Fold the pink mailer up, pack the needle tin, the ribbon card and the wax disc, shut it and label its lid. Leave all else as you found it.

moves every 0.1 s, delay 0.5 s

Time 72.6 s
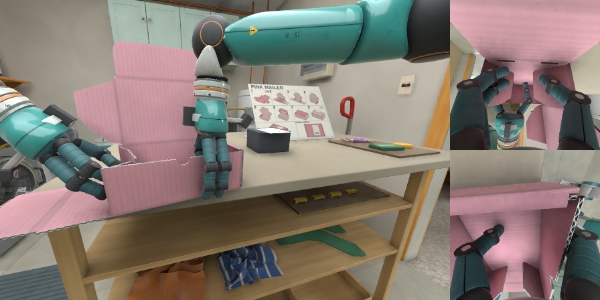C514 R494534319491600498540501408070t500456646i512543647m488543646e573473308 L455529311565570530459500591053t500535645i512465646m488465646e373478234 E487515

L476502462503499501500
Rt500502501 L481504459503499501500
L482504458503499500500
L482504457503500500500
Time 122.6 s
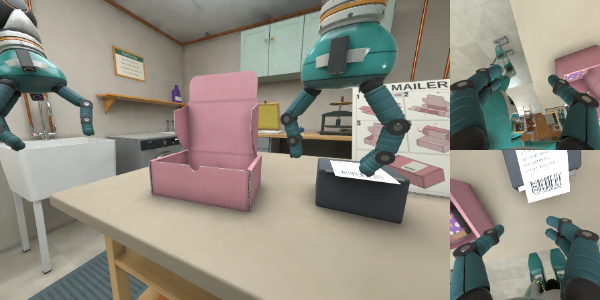C510 R544512300505599514570507429069t500456645i512542646m488543646e605463252 L427506319538591482568486572077t500548645i512454647m488453646e378435263 E526510

R546502474499521504500
R546501475499521504500
R546502474499522504500
R546502474500522505500
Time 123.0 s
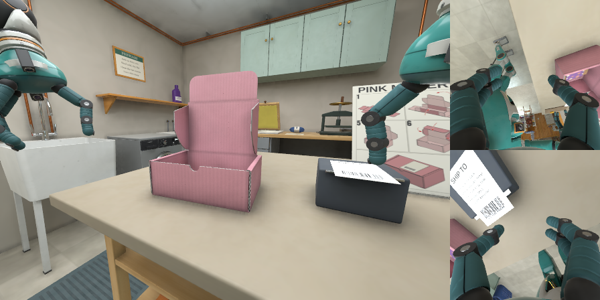C510 R565513288502599514543512410069t500456645i512542646m488543646e621465232 L427506319538591482568486572077t500548645i512454647m488453646e378435263 E526510

R546502474500521505500
R546501474499521504500
R545501475498521504500
R546502475499521504500
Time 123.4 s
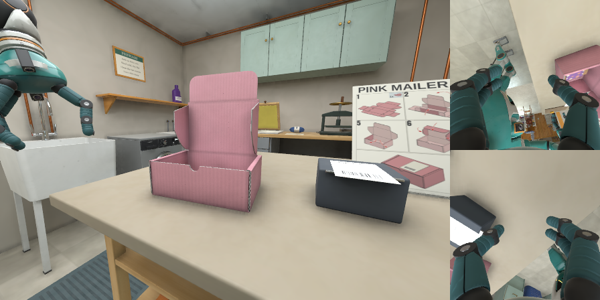C510 R586514276499599513510513401069t500456645i512542646m488543646e631463209 L427506319538591482568486572077t500548645i512454647m488453646e378435263 E526510

R546502474499521504500
R546501473498522504500
R546501474498522504500
R546502475499521504500
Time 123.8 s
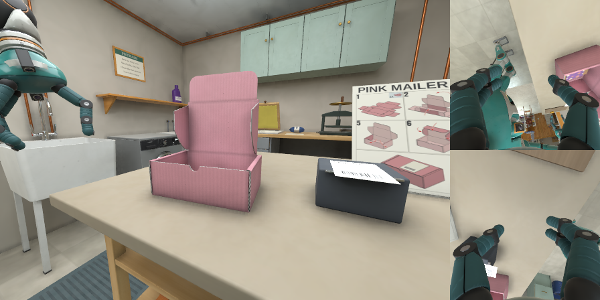C510 R606514265496599513477512403069t500456645i512542646m488543646e632458187 L427506319538591482568486572077t500548645i512454647m488453646e378435263 E526510

R546502475499521505500
R545502474498521505500
R545502474497521504500
R546501474498522504500
